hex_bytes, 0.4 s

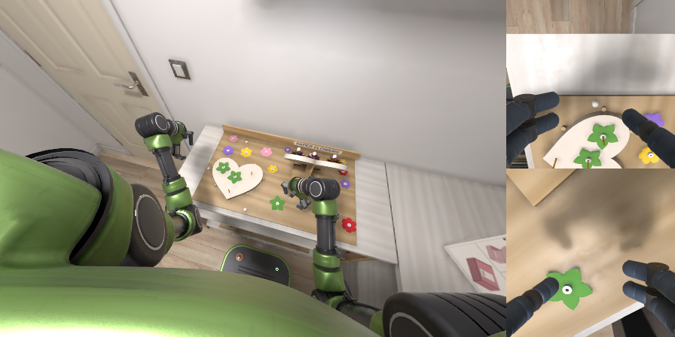R 180 736 281, 0 100 1, 70 1 -71, 62, tips 0 -40 139, 12 39 140, -12 39 140. L -308 640 481, 0 100 0, 36 0 93, 61, tips 0 40 139, 12 -39 140, -12 -39 140. Base. Camera 811, 0 86 51, 100 0 0

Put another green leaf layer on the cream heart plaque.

9E7C5B8758007FF98F816800800800800800800800800800800800800800800800839800800800800800800800800800800800800
